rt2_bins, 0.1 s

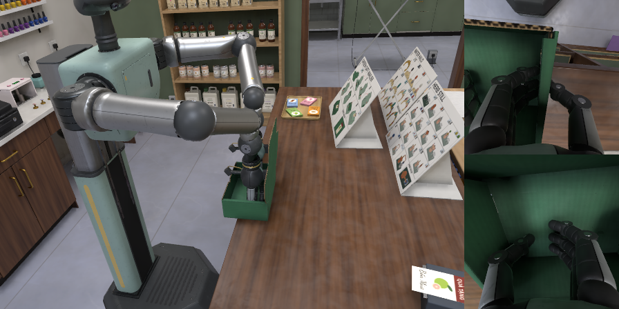R 492 -44 21, 1 0 -100, -2 100 0, 22, tips 0 -21 145, 23 20 147, 0 19 147, -23 19 147. L 472 109 26, 0 0 -100, -1 100 0, 6, tips 0 13 143, 23 -11 145, 0 -11 145, -23 -11 146. Base. Camera 707 -989 819, -24 82 -53, 97 23 -8

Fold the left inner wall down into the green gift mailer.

0 128 128 128 128 128 128 206 128 128 128 128 128 128 128 128 128 128 128 128 128 128 128 128 128 128 255 128 128 128 128 128 128 128 128 128 128 127 128 128 128 128
